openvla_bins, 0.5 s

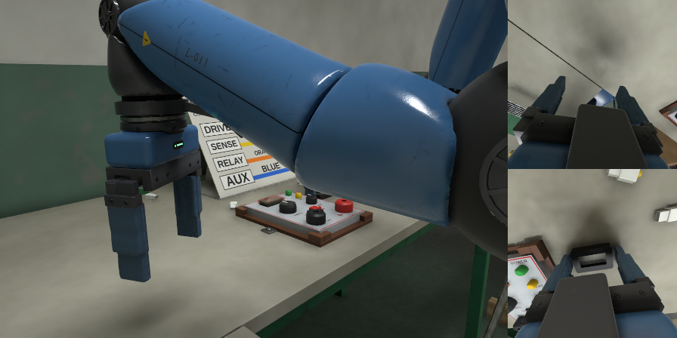R 174 58 923, 2 97 22, 74 -17 65, 79. L -95 80 382, 3 97 22, 32 -22 92, 94. Base. Camera 276, -3 -98 -22

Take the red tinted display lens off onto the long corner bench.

126 110 121 128 128 128 215 128 128 128 128 128 128 255 128 128 128
